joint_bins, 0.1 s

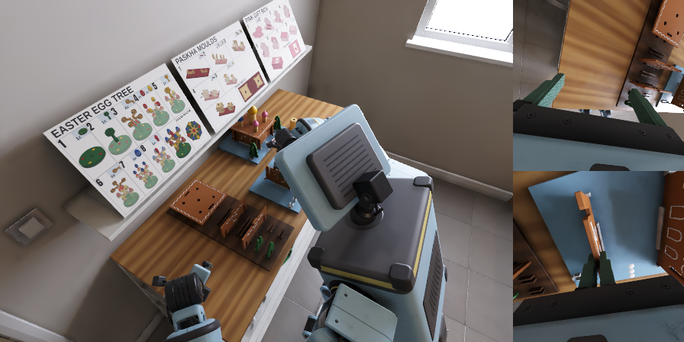R joints 124 53 -89 110 -85 93 -124, 483 -261 937, -2 1 -100, 0 -100 -1, 6. L joints 123 78 -73 116 105 -85 46, 463 343 1039, 26 -31 -91, 5 -94 33, 110. Torso joints 379. Base. Camera 154 500 1858, 36 -57 -74, -86 -51 -1

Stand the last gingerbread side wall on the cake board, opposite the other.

127 128 128 128 127 127 126 9 128 128 128 128 128 128 128 255 128 128 128 128
